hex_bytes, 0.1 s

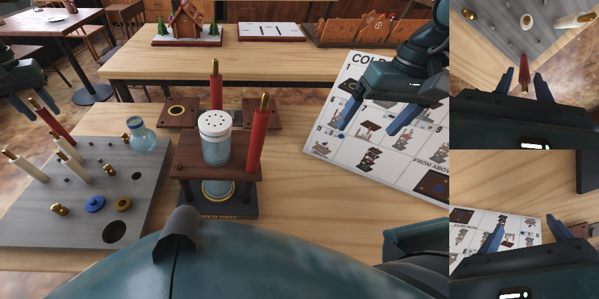R 296 253 283, -1 100 -1, -99 -1 15, 88. L -478 299 388, -1 100 0, -86 -1 -51, 42. Base. Head -11 49. Camera 1175, 0 76 65, 100 0 0

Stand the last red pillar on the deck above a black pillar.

8008008008008008003248008008008008008009DB800800800800800
